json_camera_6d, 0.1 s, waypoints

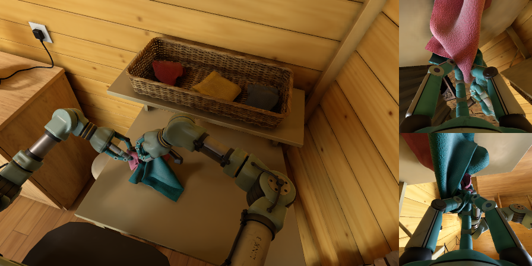R -198 63 808, -64 30 71, -67 23 -70, 0, tips 0 -7 147, 6 4 149, -3 4 147. L -248 78 860, 78 51 36, 28 -80 52, 5, tips 0 6 147, 11 -7 147, 3 -12 143. Base. Camera 874, 7 -61 -79
{"right": {"position": [-0.198, 0.063, 0.808], "rotation": [0.378, 0.924, -0.057, -0.674, 0.232, -0.702], "gripper": 0.000, "thumb": [0.000, -0.007, 0.147], "index": [0.006, 0.004, 0.149], "middle": [-0.003, 0.004, 0.147]}, "left": {"position": [-0.248, 0.078, 0.860], "rotation": [-0.554, 0.309, 0.773, 0.280, -0.805, 0.523], "gripper": 0.005, "thumb": [0.000, 0.006, 0.147], "index": [0.011, -0.007, 0.147], "middle": [0.003, -0.012, 0.143]}, "base": [0.000, 0.000, 0.000]}

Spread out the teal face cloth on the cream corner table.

{"right": {"position": [-0.191, 0.060, 0.801], "rotation": [0.376, 0.925, -0.060, -0.676, 0.229, -0.701], "gripper": 0.057, "thumb": [0.000, 0.028, 0.119], "index": [-0.036, -0.021, 0.101], "middle": [0.035, -0.020, 0.102]}, "left": {"position": [-0.249, 0.078, 0.860], "rotation": [-0.554, 0.308, 0.773, 0.281, -0.805, 0.523], "gripper": 0.050, "thumb": [0.000, -0.030, 0.118], "index": [-0.029, 0.017, 0.106], "middle": [0.030, 0.018, 0.107]}, "base": [0.000, 0.000, 0.000]}
